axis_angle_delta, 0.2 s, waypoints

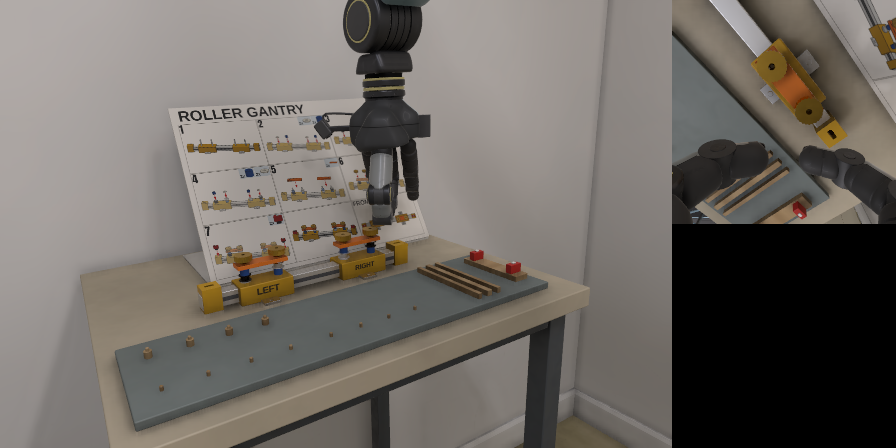R 673 -452 89, 0 0 -100, -5 -100 0, 23, tips 0 -24 158, 30 125 157, 0 22 160, -30 125 157. Camera 618 261 272, 18 -95 -26, -98 -17 -5

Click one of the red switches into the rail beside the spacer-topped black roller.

position: -1.1 -0.2 -0.2; rotation: 0.00 0.00 1.00 17.5; gripper: 2.3; thumb: 0.0 0.0 0.0; index: 0.0 0.0 0.0; middle: 0.0 0.1 0.0; ring: 0.0 -0.1 0.0
